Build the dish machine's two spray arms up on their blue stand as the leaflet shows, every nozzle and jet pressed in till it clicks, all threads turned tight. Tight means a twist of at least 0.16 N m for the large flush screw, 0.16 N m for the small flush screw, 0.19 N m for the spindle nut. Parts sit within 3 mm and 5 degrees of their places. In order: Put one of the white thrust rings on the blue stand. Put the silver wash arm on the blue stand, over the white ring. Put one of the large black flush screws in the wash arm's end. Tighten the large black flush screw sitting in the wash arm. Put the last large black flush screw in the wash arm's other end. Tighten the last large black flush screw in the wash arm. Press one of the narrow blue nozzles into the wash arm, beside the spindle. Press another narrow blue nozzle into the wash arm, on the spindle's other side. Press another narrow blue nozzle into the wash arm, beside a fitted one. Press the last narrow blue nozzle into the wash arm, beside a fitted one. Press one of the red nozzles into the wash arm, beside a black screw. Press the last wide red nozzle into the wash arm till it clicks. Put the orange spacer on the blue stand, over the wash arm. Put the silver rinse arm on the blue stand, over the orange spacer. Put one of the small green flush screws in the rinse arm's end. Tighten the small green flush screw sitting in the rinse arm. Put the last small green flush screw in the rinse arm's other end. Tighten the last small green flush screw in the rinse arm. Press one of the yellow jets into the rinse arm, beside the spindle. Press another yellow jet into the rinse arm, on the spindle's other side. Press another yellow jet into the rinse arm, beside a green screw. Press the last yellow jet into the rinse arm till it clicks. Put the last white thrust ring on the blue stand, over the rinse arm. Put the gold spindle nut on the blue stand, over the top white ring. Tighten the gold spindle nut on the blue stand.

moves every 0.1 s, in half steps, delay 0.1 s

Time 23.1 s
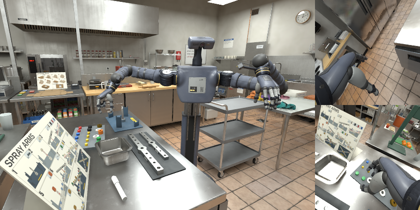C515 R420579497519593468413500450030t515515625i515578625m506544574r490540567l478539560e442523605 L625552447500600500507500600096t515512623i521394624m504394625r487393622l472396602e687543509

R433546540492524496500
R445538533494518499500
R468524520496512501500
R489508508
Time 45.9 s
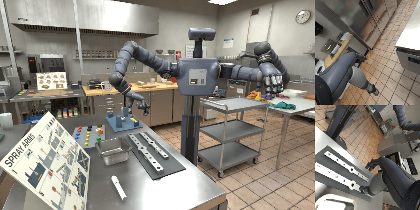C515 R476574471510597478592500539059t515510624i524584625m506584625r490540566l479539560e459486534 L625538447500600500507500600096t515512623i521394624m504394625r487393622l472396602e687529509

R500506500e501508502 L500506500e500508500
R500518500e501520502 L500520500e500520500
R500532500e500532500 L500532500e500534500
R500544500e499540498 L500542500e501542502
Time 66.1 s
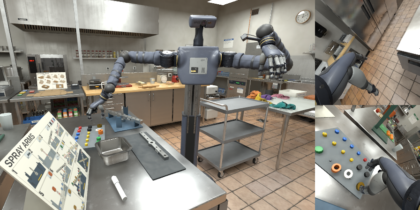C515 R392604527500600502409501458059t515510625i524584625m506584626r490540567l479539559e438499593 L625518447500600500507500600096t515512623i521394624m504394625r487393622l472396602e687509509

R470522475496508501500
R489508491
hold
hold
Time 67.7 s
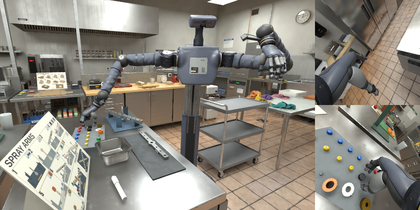C515 R385614522500600500408500461039t515520625i524573626m506574626r490540567l479539559e436506579 L625518447500600500507500600096t515512623i521394624m504394625r487393622l472396602e687509509

R497526500t500503499i499496500m500495499r500500499l500500499
R501514502t500502500i500499500m500499500l500500501
R501504502l500500501
Rl500500501
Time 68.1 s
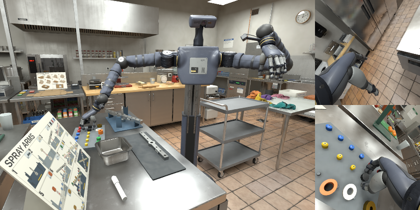C515 R385617523500600500408500461035t515521625i523572626m506572626r490540566l479539560e437508577 L625518447500600500507500600096t515512623i521394624m504394625r487393622l472396602e687509509

Rm500501500
Rt500505500i500495500m500495500
R500500497t500506500m500494500
Rt500506500i500494500
R499498498t500505500i500494500m500494500
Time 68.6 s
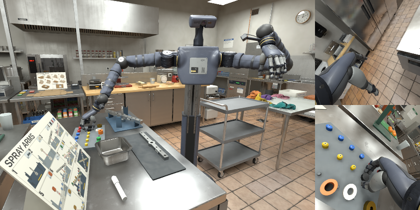C515 R385617522500600500408500461026t515526625i523567626m506567626r490540566l479539560e437508576 L625518447500600500507500600096t515512623i521394624m504394625r487393622l472396602e687509509

Rt500501500i500494500m500494500
Ri500496500m500494500
Rt500503499i500498499m500498499
Rt501511497i500496498m500497498l500500499
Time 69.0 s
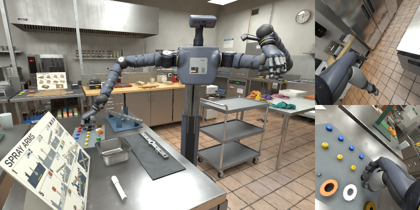C515 R385616522500600500408500461023t515525625i524563626m507562626r490540566l479539560e437508576 L625518447500600500507500600096t515512623i521394624m504394625r487393622l472396602e687509509

Rt501518495i499494498m499495497r500500497l501500497
Rt502521494i499491497m499492496
Rr500500497
R500500500i498490497r500500497l501501497
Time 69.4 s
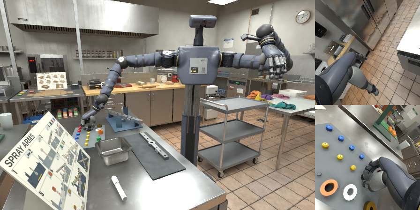C515 R385616522500600500408500461020t515528624i524563625m506562625r490540563l479539557e437508576 L625518447500600500507500600096t515512623i521394624m504394625r487393622l472396602e687509509

hold
Rm500493497r500500497
R500496500r500500497l500500498
R500478500
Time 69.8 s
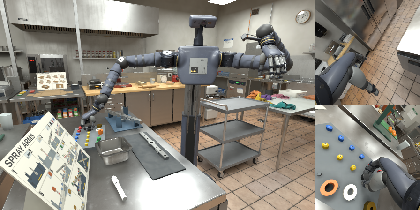C515 R385616522500600500408500461020t515528624i524564625m506562625r490540560l479540554e437508577 L625518447500600500507500600096t515512623i521394624m504394625r487393622l472396602e687509509

R500458500r500501497l500500498
R500444500
R500442500
R501464502r500501499l500501499
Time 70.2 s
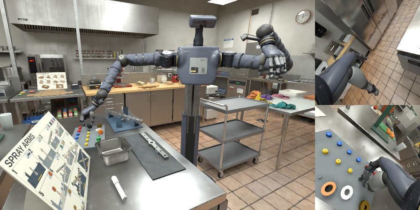C515 R385605522499600500408500461020t515528624i524564625m506562625r490541557l479540552e437503584 L625518447500600500507500600096t515512623i521394624m504394625r487393622l472396602e687509509

hold
R500500497
Rr499501499l500501499
B500500499
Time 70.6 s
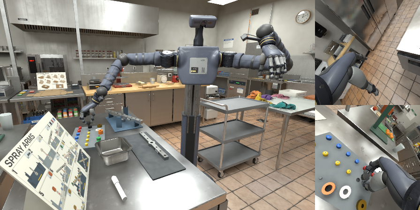C515 R385604522500600500408500461020t515528624i524564625m506562625r490541557l478541552e437503585 L625518447500600500507500600096t515512623i521394624m504394625r487393622l472396602e687509509

B500500493
B500500480
R498500504 B500500465
R496502505 L496498501 B500500453
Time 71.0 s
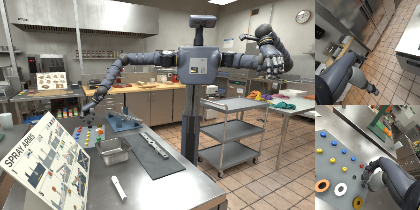C515 R382604533499600500406500466020t515528624i524564625m506562625r490542556l478542551e436503593 L617518444500600500513500599096t515512623i521394624m504394625r487393622l472396602e682509503

L493498500 B500500443
R498502504 B500500435
L498500501 B500500429
R502498503500502500500 B500500427
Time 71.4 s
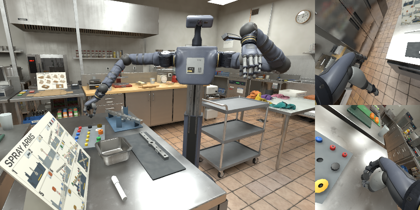C515 R373604572500600500401500484020t515528624i524564625m506562625r490542556l478542551e439503620 L587518439500600500531500595096t515512623i521394624m504394625r487393622l472396602e663509484

B500500427
B500500431
B500500437
B500500446
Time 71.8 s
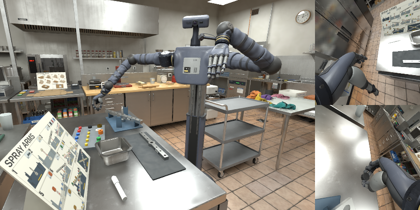C515 R374604615500600500400500506020t515528624i524564625m506562625r490542556l478542551e449503648 L555518441500600500551500586096t515512623i521394624m504394625r487393622l472396602e638509469

R500498497 B500500456
B500500469
R501498494 L504500499 B500500483
hold
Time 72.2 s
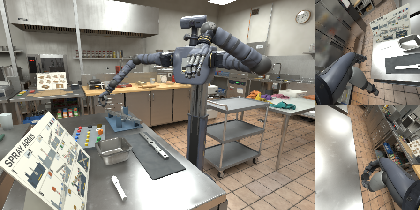C515 R377604635500600500401500516020t515528624i524564625m506562625r490542556l478542551e455503661 L540517444500600500559500581096t515512623i521394624m504394625r487393622l472396602e626509463

R501498494 L505500497
hold
R500500500500498500500
hold
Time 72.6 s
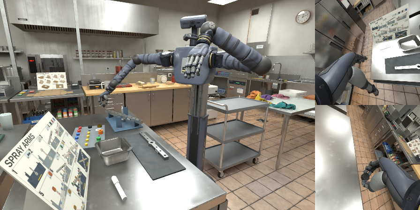C515 R377604634500600500401500516020t515528624i524564625m506562625r490542556l478542551e455503661 L541517443500600500559500581096t515512623i521394624m504394625r487393622l472396602e626509463

hold
hold
hold
R516484481500490500500
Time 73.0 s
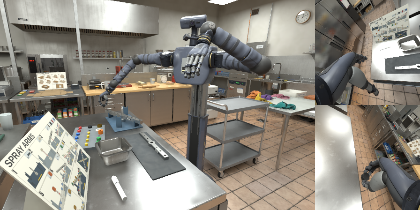C515 R378604634500600500401500515020t515528624i524564625m506562625r490542556l478542551e455503660 L541517443500600500559500581096t515512623i521394624m504394625r487393622l472396602e626509463

R535470463500480500500
R549456448500472500500
R557448438500466500500
R562444432500464500500
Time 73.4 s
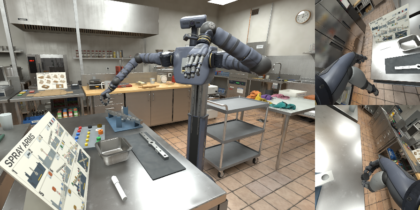C515 R389594622499600501400500492020t515528624i524564625m506562625r490542556l478542551e460498667 L541517443500600500559500581096t515512623i521394624m504394625r487393622l472396602e626509463

R564444431500464500500
R563450429499462498500i498489497m500494498r500501500
R563456429499462498500
R564462431499462498500e515490511
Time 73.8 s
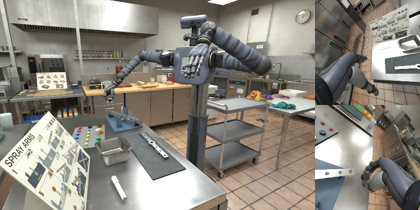C515 R402584609499600501405499468020t515528624i523564626m506562625r490542556l478542551e466494673 L541517443500600500559500581096t515512623i521394624m504394625r487393622l472396602e626509463

R564470431499462498500e509494506
R561480430499462498500
R560490429499462498500
R555494425500462500500
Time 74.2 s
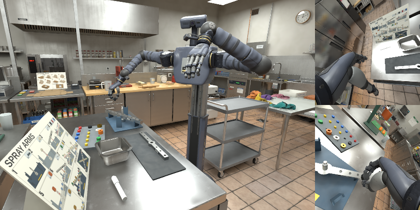C515 R416579594500600500418500442020t515528624i523564626m506562625r490543556l478542551e467493673 L541517443500600500559500581096t515512623i521394624m504394625r487393622l472396602e626508463

R551498423500462500500
R544500420499462498500
R539500416499464498500
R535500414500464500500
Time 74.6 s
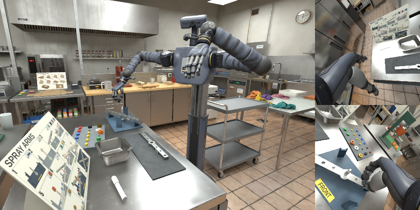C515 R427579577500600500438500421020t515528624i523564626m506562625r490543556l478542551e460496667 L541517443500600500559500581096t515512623i521394624m504394625r487393622l472396602e626508463

R535500414500462500500
R538502415500462500500
R543502419500464500500
R549508424500464500500
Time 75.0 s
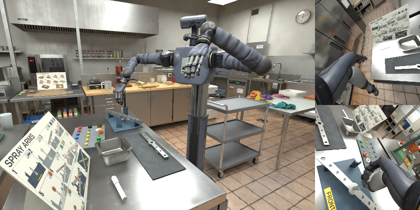C515 R437580557499600501466500406020t515528624i523564626m506562625r490543556l478542551e452503656 L541517443500600500559500581096t515512623i521394624m504394625r487393622l472396602e626508463

R557514431499462498500
R565522443499462498500
R570530451498462501500e476522451
R579540462498464501500e480522453
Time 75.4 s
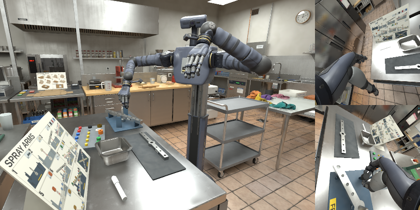C515 R450584546500600500491500400020t515528624i523564626m506562625r490543556l478542551e446509645 L541517443500600500559500581096t515512623i521394624m504394625r487393622l472396602e626509463

R581544473500464500500
R577544485502468499500
R561534489499476498500
R534520496499488498500
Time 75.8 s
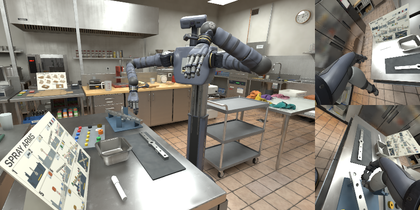C515 R466593542500600500515500401020t515528624i523564626m506562625r490543556l478542551e444515637 L541517443500600500559500581096t515512623i521394624m504394625r487393622l472396602e626509463

R510506500500496500500
hold
hold
R500500500
R502504499
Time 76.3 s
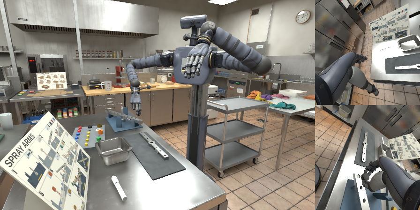C515 R468594542500600500516500401020t515528624i523564626m506562625r490543556l478542551e443515637 L541517443500600500559500581096t515512623i521394624m504394625r487393622l472396602e626509463

R503508498
R505508497
R505508497
R505510497
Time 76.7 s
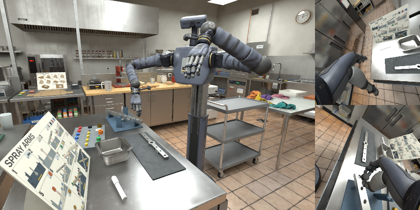C515 R469596542500600500516500401020t515528624i523564626m506562625r490543556l478542551e443517636 L541517443500600500559500581096t515512623i521394624m504394625r487393622l472396602e626509463

R505510497
R505510497
R503508498
R503508498
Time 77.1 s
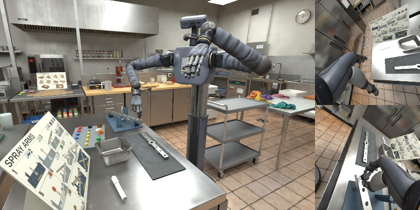C515 R469598541500600500516500401020t515528624i523564626m506562625r490543556l478542551e443518635 L541517443500600500559500581096t515512623i521394624m504394625r487393622l472396602e626509463

R503510498
R502510499t501518495
R500510500
R500512500
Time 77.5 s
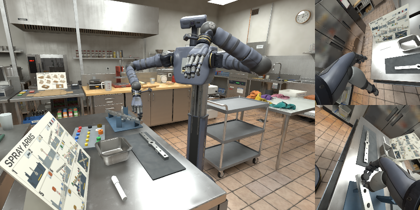C515 R470600540500600500516500401020t514528624i523564626m506562625r490543556l478542551e443519634 L541517443500600500559500581096t515512623i521394624m504394625r487393622l472396602e626509463

R500512500
R500510500
R500510500
R500510500
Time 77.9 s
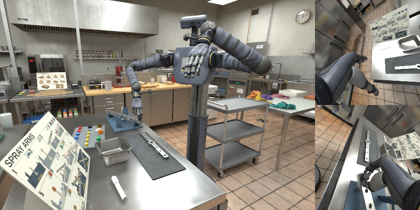C515 R470602540500600500516500401020t514528624i523563625m506562625r490543556l478542551e443520633 L541517443500600500559500581096t515512623i521394624m504394625r487393622l472396602e626509463

R500500500
hold
hold
hold
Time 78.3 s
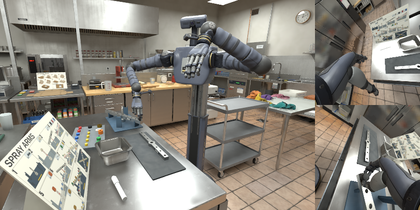C515 R470602540500600500516500401020t514528625i523563625m506562625r490543556l478542551e443520633 L541517443500600500559500581096t515512623i521394624m504394625r487393622l472396602e626509463

Rt503519494
hold
hold
R501502502500518500500
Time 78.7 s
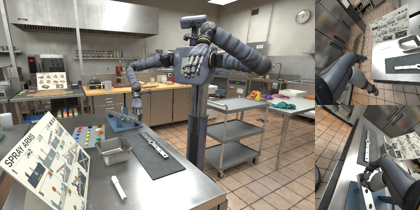C515 R470602540500600500515500401020t514528624i523563626m506562625r490543556l478542551e443520633 L541517443500600500559500581096t515512623i521394624m504394625r487393622l472396602e626509463

R501502502500548500500
R501502502500570500500
R501502502500580500500
R501502502500586500500
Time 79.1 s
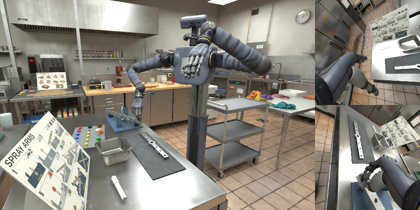C515 R470602541500600500463500407020t514528624i523563626m506562625r490543556l478542551e446528634 L541517443500600500559500581096t515512623i521394624m504394625r487393622l472396602e626509463

R500502500500590500500
R500502500501590502500t505518495i498489496
R500502500501588502500
R500502500501588502500
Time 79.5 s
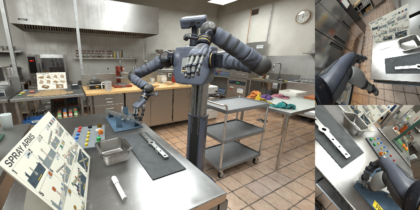C515 R470602541500600500414500450020t515528624i523563625m506562625r490543556l478542551e450542625 L541517443500600500559500581096t515512623i521394624m504394625r487393622l472396602e626509463

R502502499500588500500e530564428
R502502499500578500500
R502502499503544500500
R502502499503514500500
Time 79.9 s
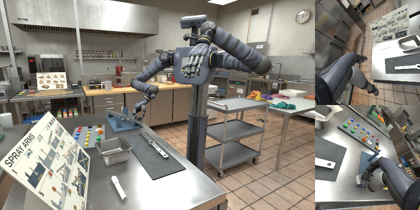C515 R470602541499600500400499491020t514528624i523563625m506562625r490543556l478542551e456553614 L541517443500600500559500581096t515512623i521394624m504394625r487393622l472396602e626508463

hold
hold
R500502500500498500500t502512497i499493498m500496499
R500502500500496500500t500503500i500498500m500499500
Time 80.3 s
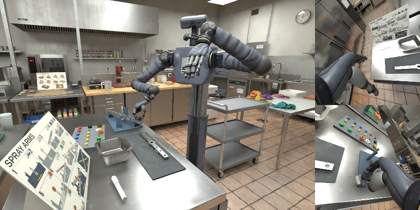C515 R470602541499600500400499491020t515528624i523563625m506562625r490543556l478542551e456553613 L541517443500600500559500581096t515512623i521394624m504394625r487393622l472396602e626508463

R502502499502494499500t500499500i500501500m500501500
R502502499502486499500t500498500i500502500m500503500
R500502500500452500500t500497500i500503500m500504500
R499500498499418498500t500495500i500505500m500507500r500500501l500500501
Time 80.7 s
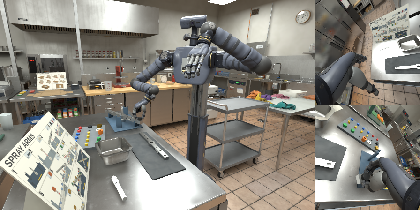C515 R470603540499600500403499474025t515525625i523566626m506565625r490543556l478542551e454550617 L541518443500600500559500581096t515512623i521394624m504394625r487393622l472396602e626509463

R500498500499404498500i500505500m500506500r500500503l500498504e464422571
R501498502500400500500t500498500r500499503l500499503
R501498502500400500500r500498507l501498505
R500498500499402498500t501501500r500499504l501500503
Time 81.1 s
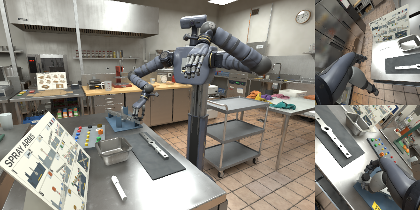C515 R470603541499600501446500416034t514522625i523571626m506571625r490541560l478540555e447534631 L541517443500600500559500581096t515512623i521394624m504394625r487393622l472396602e626509463

R498498501500410497500r500500504l500500503
R498498501499418498500r500500502l500500502
R500498500499426498500r500500502e483452497
R499498498499436498500
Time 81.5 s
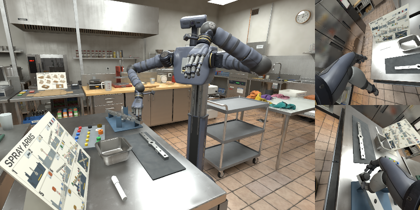C515 R470603541499600501506501400033t515523625i523571626m506571626r490541564l478540558e444523634 L541517443500600500559500581096t515512623i521394624m504394625r487393622l472396602e626509463

R496496498499442498500r500500502l501500501
R499498498499446498500
R499498498500446500500r500499501
R500500500500442500500l500499501
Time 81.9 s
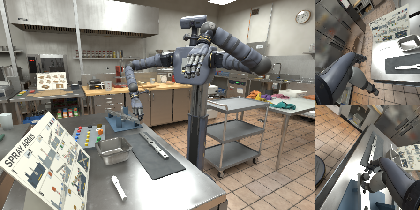C515 R470602541499600501551501414033t515523625i523571626m506571626r490541566l479540559e442518629 L541517443500600500559500581096t515512623i521394624m504394625r487393622l472396602e626509463

R502500499500440500500
R502500499500434500500
R502498499502418499500e493514449
R502498499502404499500
